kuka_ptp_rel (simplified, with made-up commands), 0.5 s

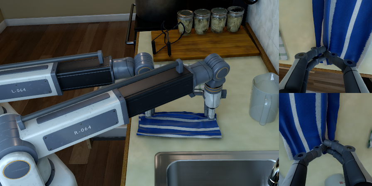R joints 17 92 199 9 -86 -59, 678 -328 943, 15 11 -98, 74 65 18, 0, tips 0 -5 143, 12 3 144, -12 7 145. L joints -38 93 148 -9 -90 80, 531 -158 943, 13 9 -99, -74 -66 -16, 0, tips 0 4 143, 12 -7 146, -12 -5 145. Torso joints 649. Camera -27 -782 1693, 50 61 -61, 73 -67 -7

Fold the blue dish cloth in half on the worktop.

R: PTP_REL {A1 0.95, A2 5.92, A3 2.9, A4 -2.55, A5 -7.40, A6 -0.33}
L: PTP_REL {A1 0.96, A2 6.61, A3 4.4, A4 7.40, A5 -6.56, A6 -0.14}
